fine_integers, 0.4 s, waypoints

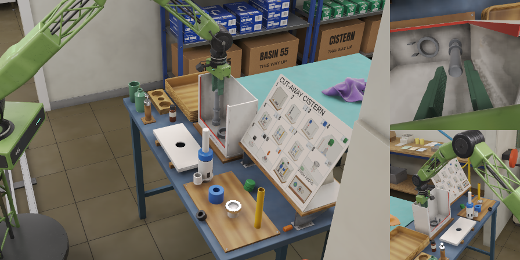R 904 306 960, 0 0 -100, -60 80 0, 31. Base. Camera 961 -1389 1908, -7 83 -56, 100 9 0
90388,30580,96023,9933,-29795,16,3082,0,0,0

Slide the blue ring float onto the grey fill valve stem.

90427,25042,102238,12948,-28863,252,7785,-11,11,1
